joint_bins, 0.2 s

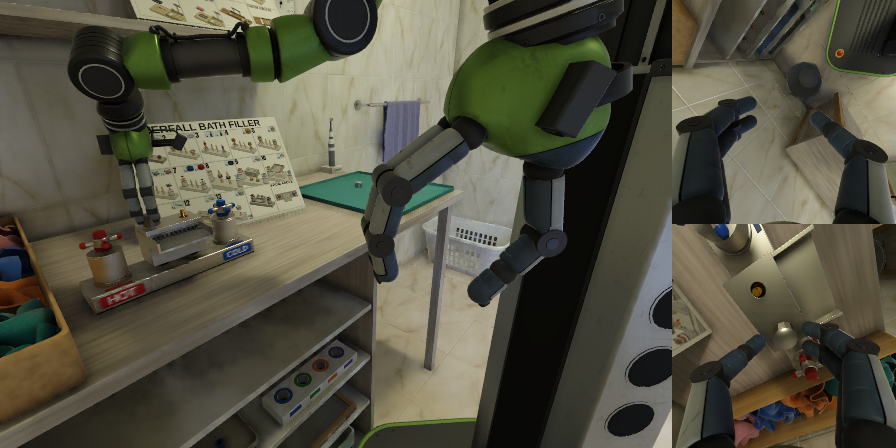R joints -15 22 64 -37 -84 -92, 597 -146 137, -3 5 -100, -34 94 6, 39, tips 0 -29 145, 12 27 146, -12 28 147. L joints 0 -44 136 0 -110 -1, 209 221 202, 38 0 -93, -93 0 -38, 60, tips 0 39 145, 12 -38 146, -12 -38 146. Torso joints 836. Base. Camera 286 413 314, -4 -93 -36, -100 5 -2

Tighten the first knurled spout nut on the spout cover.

127 127 129 127 130 125 80 128 128 128 128 128 128 128 128 128 128 128 128 128 128 128 122 128 128 128 128 128 128 128 128 128 128 128 128 128
